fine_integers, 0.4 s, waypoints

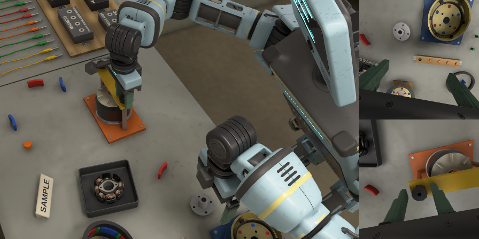R 555 -284 154, 0 0 -100, 13 -99 0, 44. L 486 112 218, 1 -1 -100, 0 100 -1, 110. Base. Camera 810 479 1029, -32 -56 -76, -91 40 9
55547,-28430,15430,31322,1966,50,4414,48645,11181,21758,-9,31343,-96,11000,0,0,0

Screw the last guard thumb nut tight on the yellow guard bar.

55537,-28451,15423,30604,6925,52,414,48644,11191,21769,-7,31347,-94,11000,-1,-1,0
